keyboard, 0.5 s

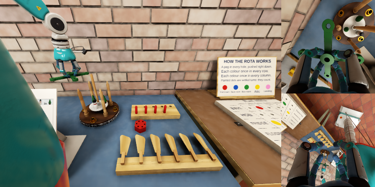R 368 -91 -150, -20 91 36, -96 -11 -26, 40, tips 0 -26 123, 27 0 123, 0 27 123, -27 0 123. L -366 138 482, -13 98 12, 99 13 2, 30, tips 0 21 122, 23 0 123, 0 -23 123, -21 0 123. Base. Head 46 28. Camera 1165, 0 47 88, 100 0 0

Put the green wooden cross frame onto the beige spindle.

L> d100 r31 s19 x15 index 0 -1 -1 middle 1 0 -1 ring 0 0 -1
